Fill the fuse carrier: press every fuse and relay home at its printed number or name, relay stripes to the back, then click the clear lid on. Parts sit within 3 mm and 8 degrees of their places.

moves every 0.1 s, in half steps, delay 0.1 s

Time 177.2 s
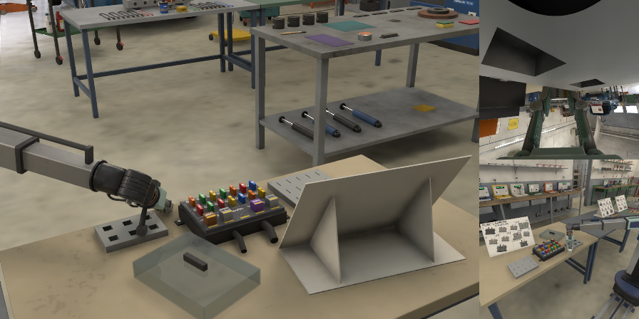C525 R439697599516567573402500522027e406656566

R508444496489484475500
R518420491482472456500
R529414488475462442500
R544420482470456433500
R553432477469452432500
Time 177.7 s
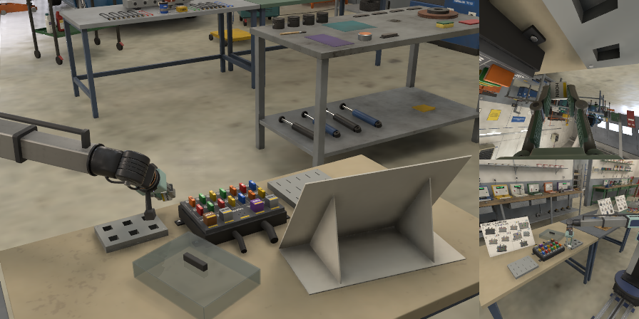C525 R442685598522570568404527504027e406645567

R560448472465452433500
R564460470462450434500
R567472470460450435500
R567480470458450435500
R568484469455450439500
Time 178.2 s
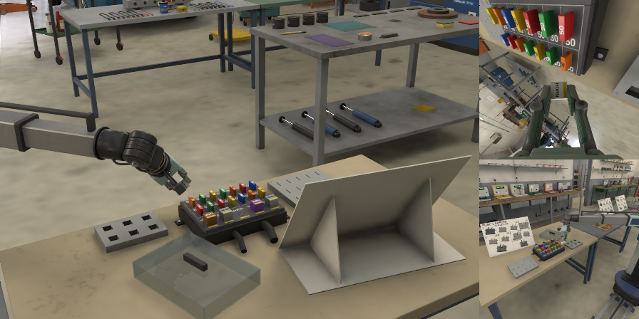C525 R455675592534573560433563461027e412634567

R567488467454448440500
R568494469451448443500
R568496469450448445500
R570498467449448446500
R571498466446448449500
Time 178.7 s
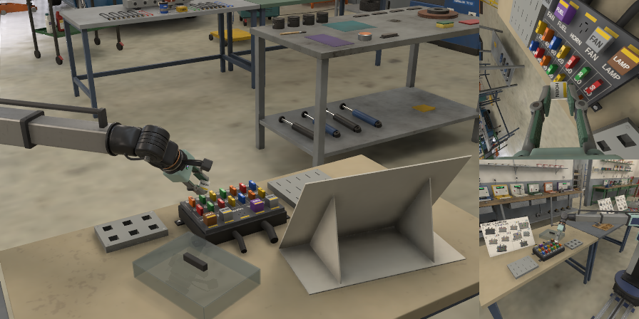C525 R471673585546575548488559420027e421631566

R575498464445448451500
R579500465442448451500
R585510462441448455500
R585522462443452459500
R567536470453462468500
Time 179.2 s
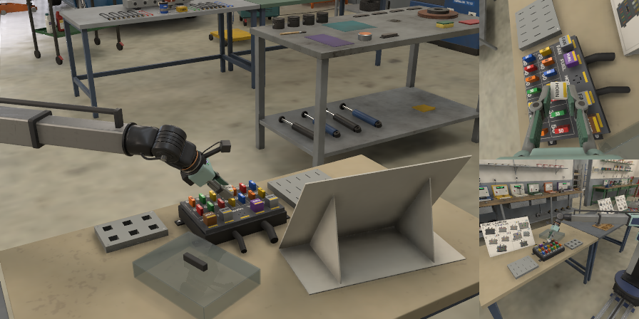C525 R486674578555575537532523408027e430631565

R542542481467472477500
R518532491
R505518497491494495500
hold
hold
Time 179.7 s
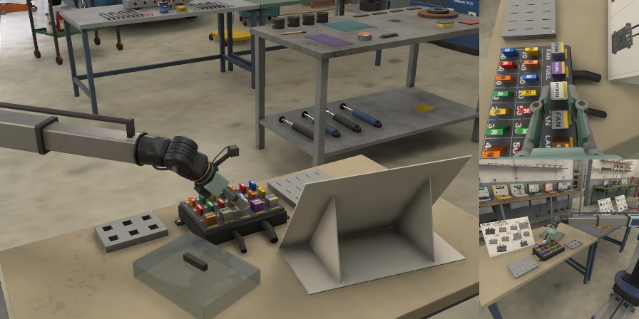C525 R493680575559574532548500412027e436637564

R500500500
hold
R500504500
R500516500
R500522500
R500524500
R500516500
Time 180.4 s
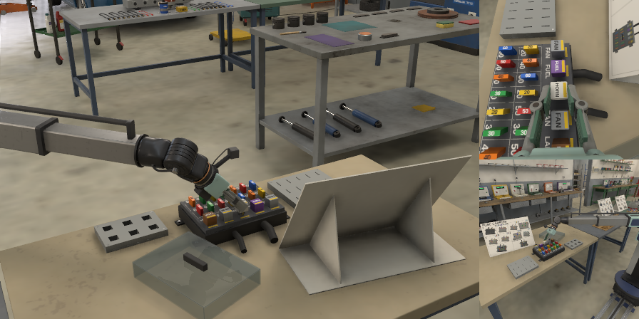C525 R493683575559575532547500412027e436640564

hold
R500510500500500500500
R500508500
hold
hold
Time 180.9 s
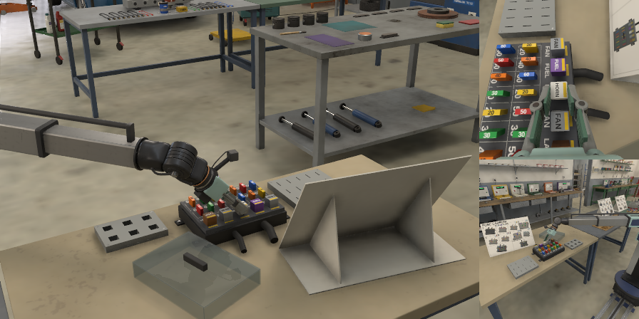C525 R493683575560574532547500412027e435641564

R500512500
R500518500
R500524500
R500528500
R500528500
hold
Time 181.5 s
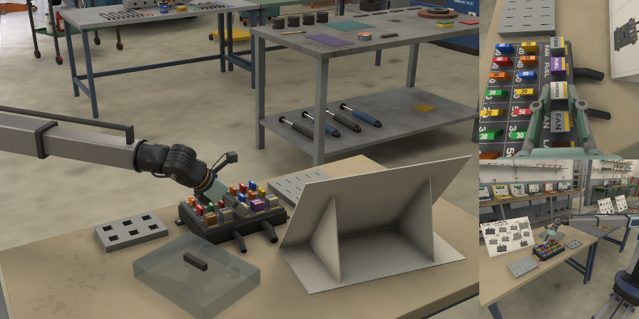C525 R493685575560573532547500412027e435642564

hold
R500510500
R500500500
R500498500
hold
R500498500
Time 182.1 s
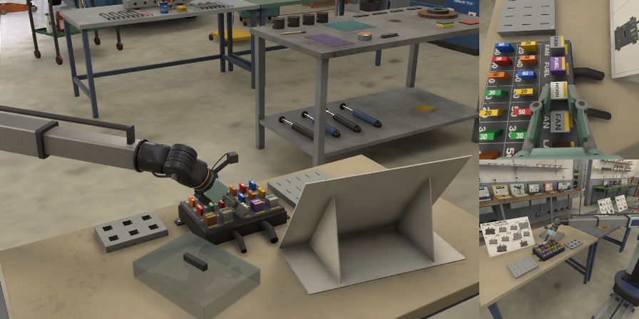C525 R493685575560574532547500412027e435642564

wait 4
R500496500
hold
hold
R498496499500500500512
hold
hold
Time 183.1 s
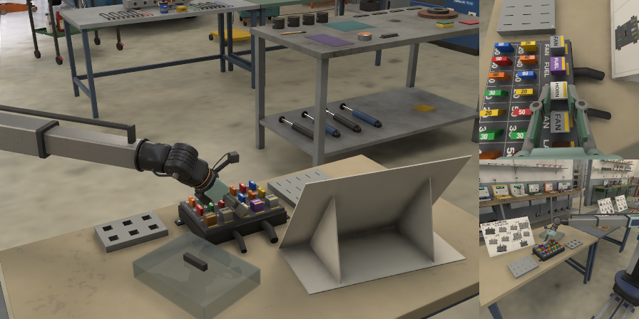C525 R493684575559574532547500412032e436641564

hold
R500488497502502504500
R495460490502508510500
R486440467508520522500
R470438436512536536500
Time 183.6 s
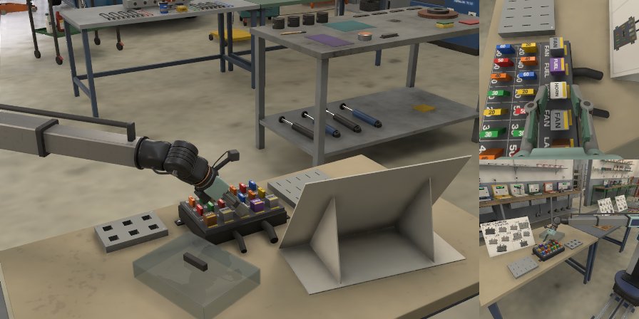C525 R493681574557576531545502411039e436635563

R458454407514550548497
R449474389513562556500
R448490385511570559497
R448500385508574559500
R449506387505576556500
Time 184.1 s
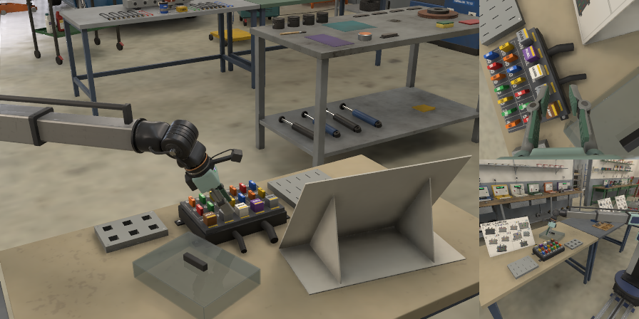C525 R484673554538590520503520402034e439622550

R449506384499578554500
R446508381494576550500
R444508377490574546500
R448518388489564538500
R462530415490548528500
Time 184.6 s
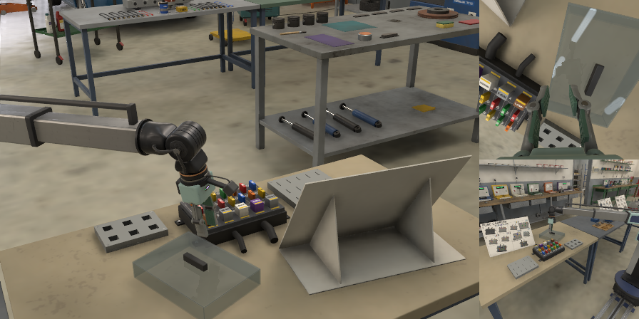C525 R472674529509599505446509416034e445619535

R474534447491528516500
R488524474495514509500
hold
hold
hold
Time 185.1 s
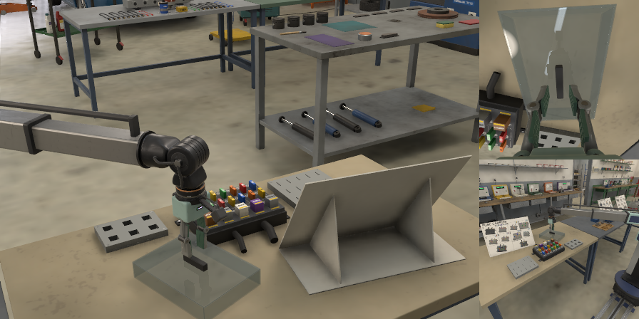C525 R468679520500600500432500427034e446623531

hold
R500500500
hold
hold
R501502498
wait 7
R500520500
R498538499500498500500
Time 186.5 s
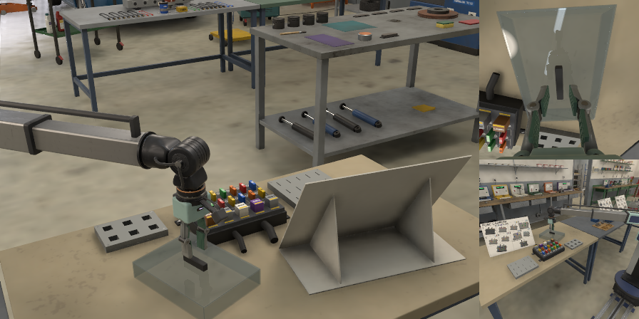C525 R468679520500600500432500427034e446623531

R500548497
R500540497500498500466
R500524500
R500512500
hold
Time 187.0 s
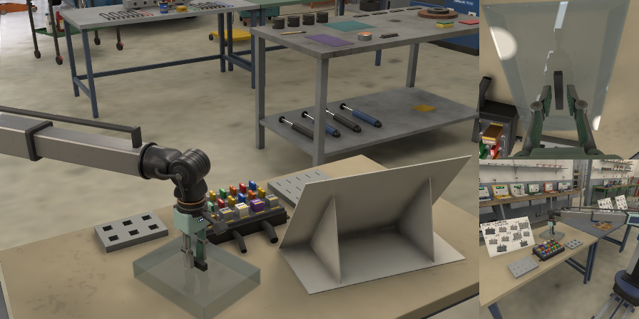C525 R468687520500600500433500426014e446630531

R500500500
R500476503500494500500
R502446510500488500500
R508412528500476500500
R513394550500464500500
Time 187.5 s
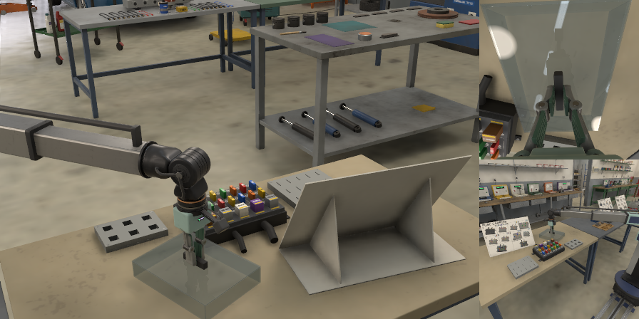C525 R469684520500600500435500424014e446627531

R522402576500454500500
R528418597500446500500
R534442615500442500500
R537460623500438500500
R536474627500436500500
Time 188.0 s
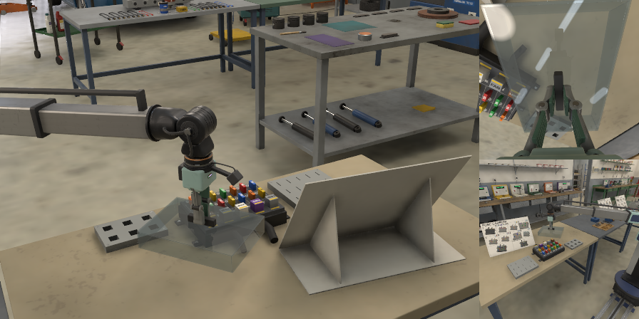C525 R474665539500600500466500406014e451610550

R537484630500434500500
R538490632501434498500
R538492632501434498500
R538496632500438500500
R538504629500442500500
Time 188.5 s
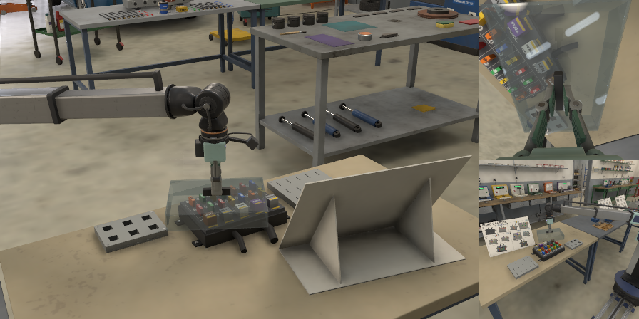C525 R481662563500600500509500400014e457608570

R534524621500450500500
R530544604500458500500
R520556572500470500500
R511556543502480501500
R504536517
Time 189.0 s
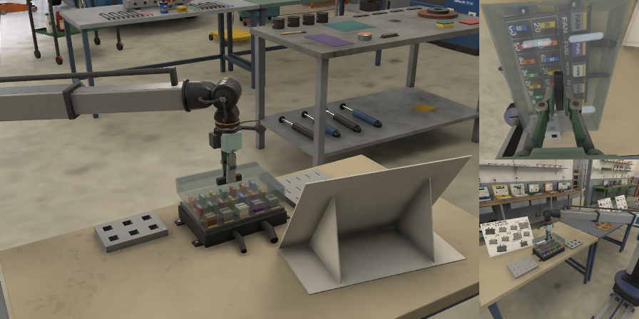C525 R488669588500600499545499411014e463615592

R500518506
R500504503501498498500
R500500500
hold
hold
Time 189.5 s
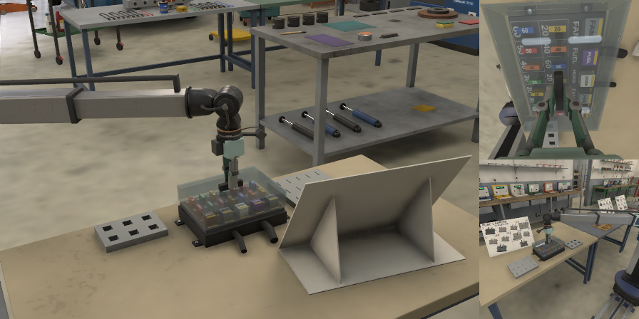C525 R488673589500600500548500412014e463617593

R500510500
R500520500499500502500
R502528501
R502528501
R500528500
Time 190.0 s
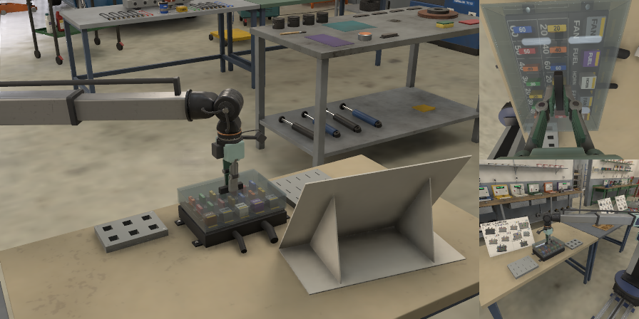C525 R488676589500600500548500412014e464620593

R500530500
R500532500
hold
hold
R500512500
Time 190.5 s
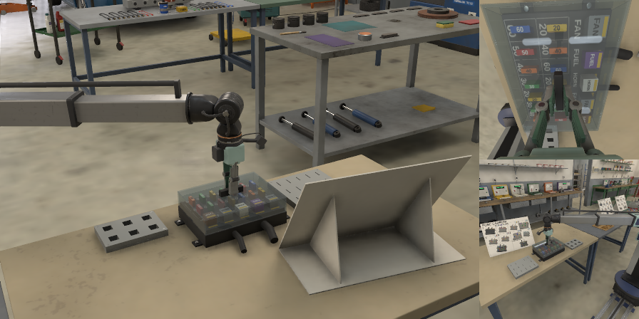C525 R488677589500600500548500412014e464622593

R500498500
R500494500
hold
hold
R500494500500500500523
hold
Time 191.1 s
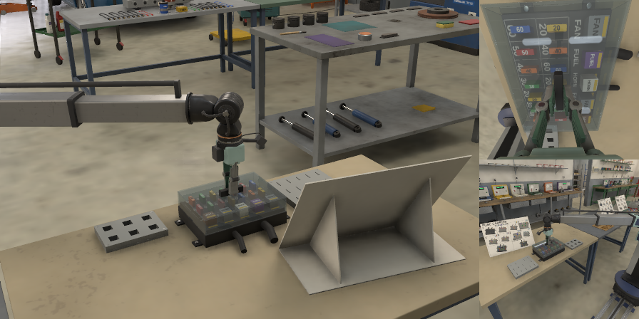C525 R488677589500600500548500412014e464621593

hold
hold
R500500500
R500486500
R500468500
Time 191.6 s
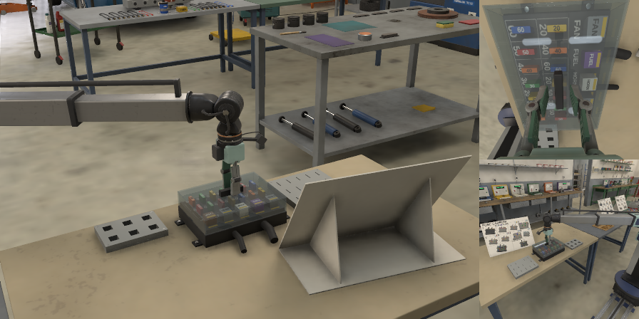C525 R488676589500600500548500412037e464620593

R500444500
R500422500
R500402500
R500392500
R500396500
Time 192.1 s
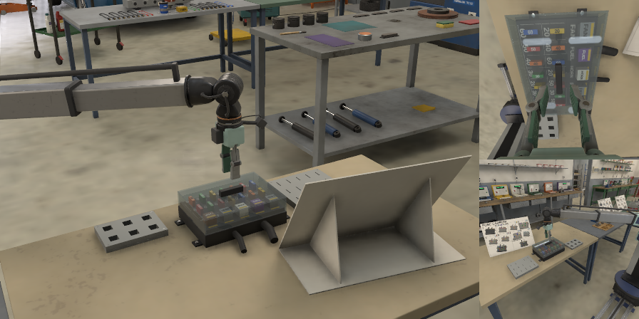C525 R489662589500600500548500412037e464610593

R500410500
R500432500
R500452500
R500474500
R500490500
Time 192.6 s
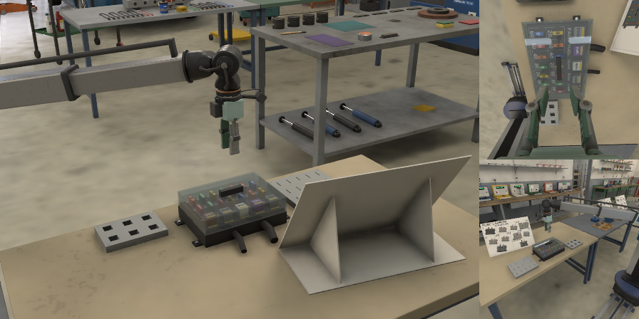C525 R488646589500600500548500412037e464594593

hold
hold
hold
hold
hold
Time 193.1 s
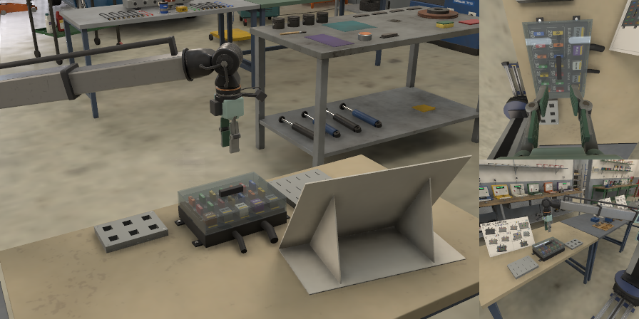C525 R488645589500600500548500412037e464592593

hold
hold
hold
hold
hold
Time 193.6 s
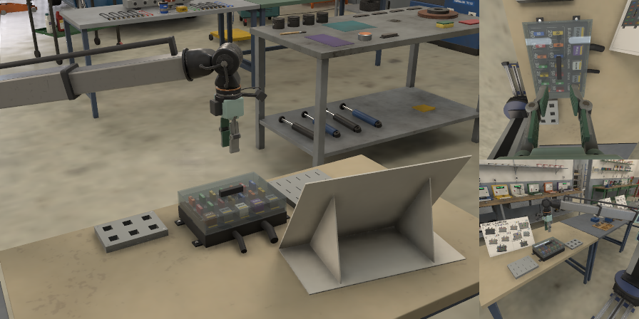C525 R488645589500600500548500412037e464592593

done
